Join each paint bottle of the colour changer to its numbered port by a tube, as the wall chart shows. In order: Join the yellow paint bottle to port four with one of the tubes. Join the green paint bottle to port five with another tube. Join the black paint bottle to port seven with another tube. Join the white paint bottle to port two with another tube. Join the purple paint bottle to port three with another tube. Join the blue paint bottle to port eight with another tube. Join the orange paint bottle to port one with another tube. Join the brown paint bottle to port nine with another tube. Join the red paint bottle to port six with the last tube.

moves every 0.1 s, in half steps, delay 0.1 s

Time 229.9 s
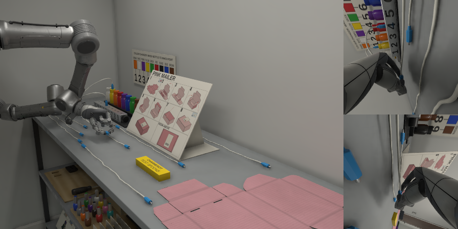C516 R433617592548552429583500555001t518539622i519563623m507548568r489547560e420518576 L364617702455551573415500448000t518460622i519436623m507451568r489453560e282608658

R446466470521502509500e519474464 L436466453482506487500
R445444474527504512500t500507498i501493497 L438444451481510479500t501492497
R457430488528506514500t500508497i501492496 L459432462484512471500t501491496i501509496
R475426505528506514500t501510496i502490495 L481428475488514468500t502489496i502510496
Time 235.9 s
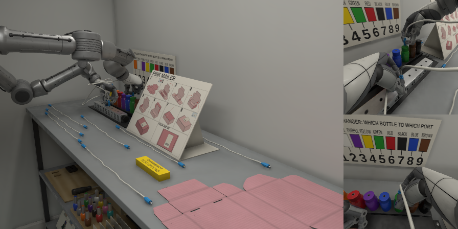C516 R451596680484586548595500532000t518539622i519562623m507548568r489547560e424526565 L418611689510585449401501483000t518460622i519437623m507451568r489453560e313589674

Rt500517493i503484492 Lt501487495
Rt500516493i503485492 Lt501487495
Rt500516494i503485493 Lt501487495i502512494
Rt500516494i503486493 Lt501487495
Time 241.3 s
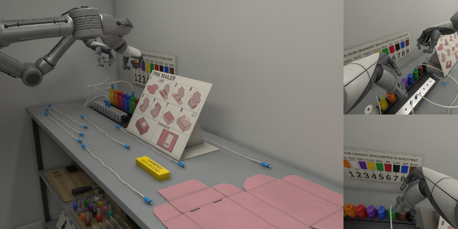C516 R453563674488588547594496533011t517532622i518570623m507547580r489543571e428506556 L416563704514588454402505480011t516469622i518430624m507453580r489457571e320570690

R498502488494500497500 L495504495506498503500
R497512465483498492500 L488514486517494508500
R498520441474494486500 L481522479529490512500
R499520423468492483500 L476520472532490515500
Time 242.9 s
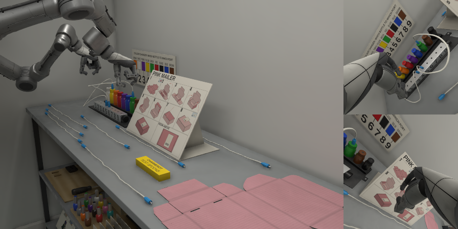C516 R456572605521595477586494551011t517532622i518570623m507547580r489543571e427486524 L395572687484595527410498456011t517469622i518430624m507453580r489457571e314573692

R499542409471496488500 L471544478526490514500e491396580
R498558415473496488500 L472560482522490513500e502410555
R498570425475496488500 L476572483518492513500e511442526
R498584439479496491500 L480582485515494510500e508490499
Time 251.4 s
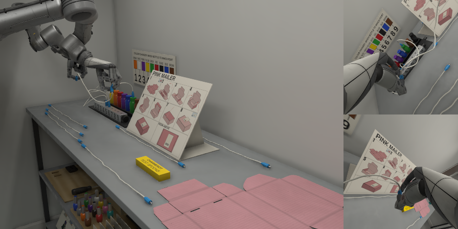C516 R441571596525595481596474493000t518539622i519562623m507548568r488547560e428489535 L387572668486598513406491466000t518460622i519437623m507451568r489453560e308497714

R533484594529516498500t502514495i502488494 L561484515475506488500e493512505
R533488594529514498500t502514494i503487493 L561488515475504488500e500510502
R533492594528514500500t502514495i503487494 L561494513477504489500
R534496592526514500500t502513495i502488494 L561498513477504489500
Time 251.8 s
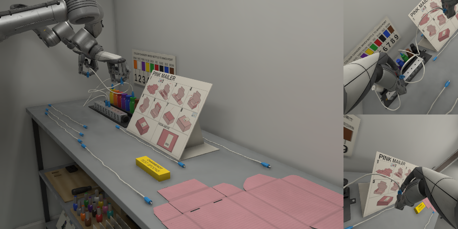C516 R450567620524597500594477475000t518539622i520562622m507548568r488547560e427493548 L402569671494600494404492472000t518460622i519437623m507451568r489453560e307499715

R534498592527514498500 L559500512477504489500
R532502587527514498500 L557508512477504491500
R532506585527514498500 L557514512477504491500
R531512581527514498500 L555524512477504489500
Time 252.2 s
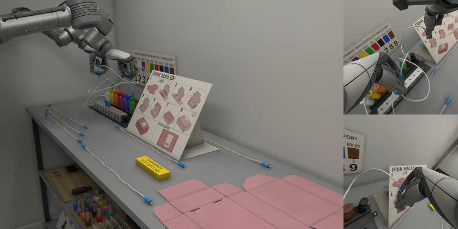C516 R457567640524596515590483460000t518539622i519562622m507548568r488547560e425499561 L415569673499597478403494476000t518460622i519437623m507451568r489453560e310504715

R527520579527514498500 L551534509477504489500
R523532568527514498500t502512495i502489495 L543550508479504491500
R519542553525512497500 L535566507481504491500
R514550532520510499500 L523576505483502492500e518560490
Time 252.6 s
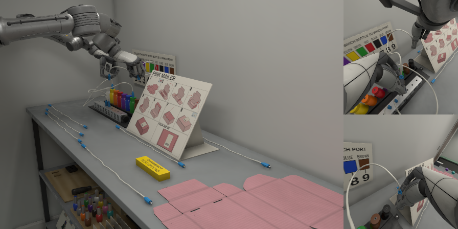C516 R463572657527592529585492448000t518539622i519562623m507548568r488547560e422507572 L426577675504592462402497481000t518460622i519437623m507451568r489453560e314515713

R506552513514506498500 L510580499489502494500e514556490
R500554498512504498500 L500578498493500495500e509554491
R497552495510504497500t501510496i502491495 L497578495493500495500
R497554495508506499500t501506498i501494497 L496580497492500497500
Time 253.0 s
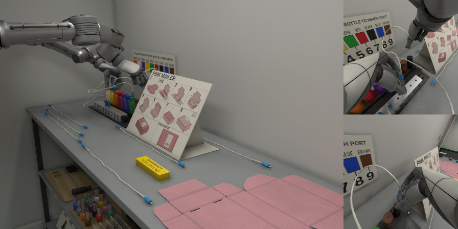C516 R465582660529589536583496444000t518539622i519562623m507548568r488547560e421513573 L428591675507589455402499482000t518460622i519437623m507451568r489453560e315522712

R498550498508506499500t501505498i501495498 L498576498492502497500t501489496i501510495
R499540496508504499500 L498558500494500497500t502488495i502512494
R499518496t501507498i501494498 L498528498t502488495
Ri501493497 L498504498500500498500t502490496i502510495
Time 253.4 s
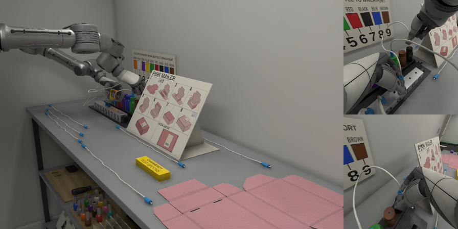C516 R465593660530586540580499440001t518538622i519562623m507548568r488547560e421520574 L428607675508586450401500483000t518460622i519437623m507451568r489453560e316533710

R497496495 Lt501494498i500506498
Lt501495498i500505498
Rt501506498i501494497
hold
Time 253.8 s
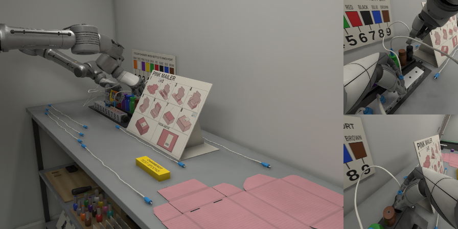C516 R465593660531586541580500440001t518538622i519562623m507548568r488547560e421521574 L428608675509586450401500483001t518461622i519437624m507451568r489453560e316534710

hold
R501498496 L497498492
hold
hold
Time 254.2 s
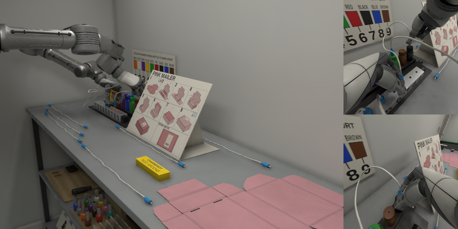C516 R465593660531586541580500440001t518538622i519562623m507548568r488547560e421521574 L428608675509586450401500483001t518461622i519437624m507451568r489453560e316534710

hold
hold
hold
R499498496502500498500 L501502496
R499502496 L501506494
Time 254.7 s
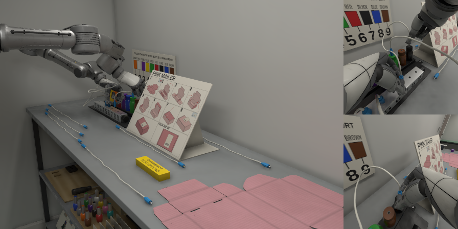C516 R465593660531586541580500440001t518538622i519562623m507548568r488547560e421521573 L428608675509586450401500483001t518461622i519437624m507451568r489453560e316534710

R499506496502500498500 L499510494
R499508496 L499510496
R498510498 L499510496
R498510498 L497508495
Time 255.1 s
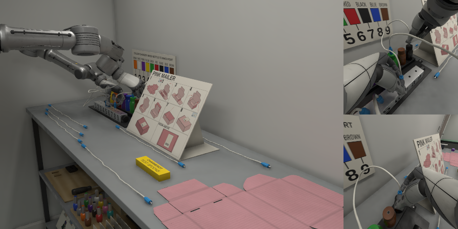C516 R465595660531585542580500441001t518538622i519562623m507548568r488547560e421522573 L429610674509586450401500483001t518461622i519437624m507451568r489453560e317536709

R498506498 L496506497t501492498i501507497
Rt500508498i501492497 Lt502490497i502509496
Rt501510496i502490495 Lt502487496i502512494
Rt501512496i502489495 Lt502486495i503513493
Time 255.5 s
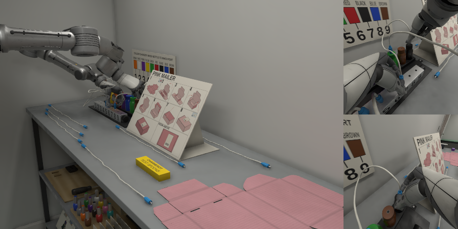C516 R465596660532585542580500440000t518538622i519562622m507548568r488547560e421522573 L429611674509586450401501483001t518461622i519437623m507451568r489453560e317536709

Rt501514495i502488494 Lt502484494i503514493
Rt501516494i503485492 Lt502483493i503515492
Rt501517494 Lt503483493
Rt501517494 Lt502483493
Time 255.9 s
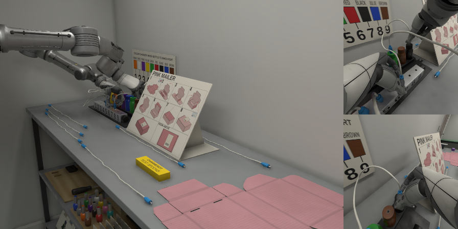C516 R465596660532585542580500440000t518539622i519561622m507548568r488547560e421522573 L429611674509586450401500483000t518461621i521438623m507451568r489453560e317536709

Rt501516494 Lt502483493i501515492
Rt503525488i505477485r500500501 L501502496t504474488i503523485m500501501
R500504498t503530485i506473482 L501504496t504470485i505526482
R500506498t503530484i506473481 L498506498t505470484
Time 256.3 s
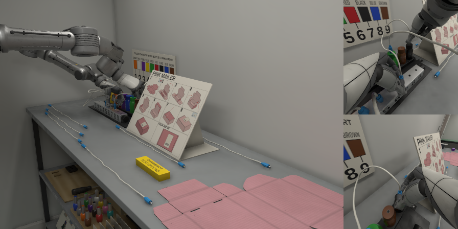C516 R465596660532585542580500440000t518539622i519561622m507548568r488547560e421522574 L429611674509586450401500483000t518461621i519438623m507451568r489453560e317536709

R500508498t503531484 L498508498t505469484m500500499
R500510498t503531484 L501510496t505470484
R500512498t503531484 L501512496t505470484
R500514498t503531484 L501514496t505469485
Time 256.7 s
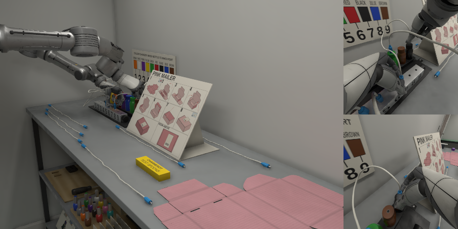C516 R465596660532585542580499440000t518539622i519561622m507548568r488547561e421523574 L429611674509586450401501483000t518461621i519438622m507452567r489453560e317537709

R500514498t503530484 L501516496t505469485
R500516498t503530484 L501516496t505469485
R500516498t503530484 L501518496t505469484
R502518500t503530485 L501520496t505469484
